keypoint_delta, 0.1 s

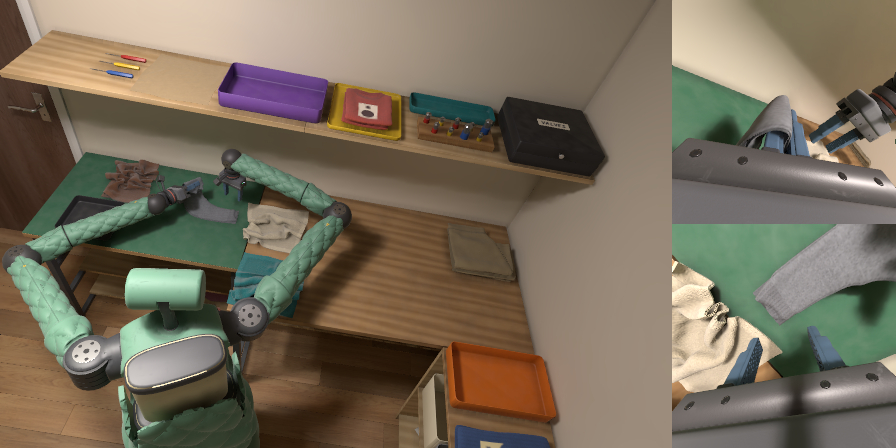R -258 1429 1436, 0 100 0, -90 0 44, 60. L -425 1407 1462, 64 5 77, 67 -52 -53, 4. Base. Camera 1547, 11 73 68, 99 -15 0

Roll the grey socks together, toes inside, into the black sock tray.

R500500500 L502500502499505501503495498 B500500500
